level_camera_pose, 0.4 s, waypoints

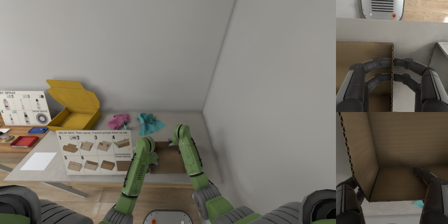R 73 740 421, -1 97 25, -100 -2 0, 92, tips 19 -54 147, 18 54 147, -18 55 147, -18 -55 147. L -111 756 287, 0 100 2, -100 0 -1, 0, tips 19 8 128, 18 -6 129, -18 -6 130, -18 8 129. Base. Camera 779, 0 70 72, 100 0 0
R518685355499597525400498500092t500500500i500500500m500500500r500500500 L472689322500600502400500499000t500500500i500500500m500500500r500500500 B500500500

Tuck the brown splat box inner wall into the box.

R518686355500597525400500500090i500497500m500498501r500499500 L472690321500600500400500500007t500505500i500496500m500496500r500504500
